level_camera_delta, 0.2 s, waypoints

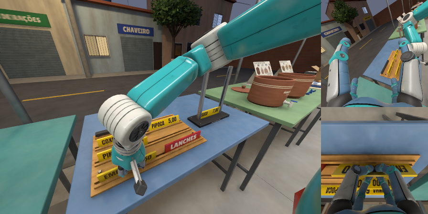R -95 302 225, -16 94 30, -94 -24 25, 11, tips 0 -12 123, 12 0 123, 0 13 123, -12 0 123. L -343 -56 74, 43 7 90, 86 -33 -39, 126, tips 0 73 123, 73 0 123, 0 -73 123, -73 0 123. Base. Head -37 25. Camera 339, 0 43 90, 100 0 0

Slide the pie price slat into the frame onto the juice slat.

R500482499500500500489t500523484i468500473m500468475r531500474 B500500500 E500500
